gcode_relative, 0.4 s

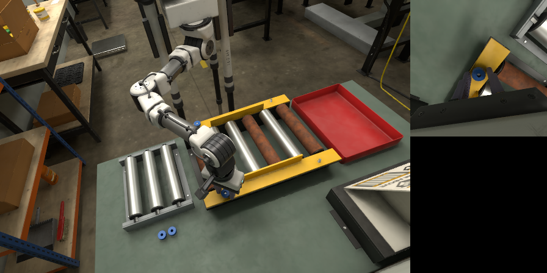R 826 -109 116, 0 0 -100, -70 -72 0, 35. Base. Camera 1137 -170 768, -65 8 -76, 28 95 -15

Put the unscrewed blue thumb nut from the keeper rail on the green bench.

G91 G1 X-0.1 Y0.1 Z-0.5 A0.1 B0.0 C-51.6 S35.4
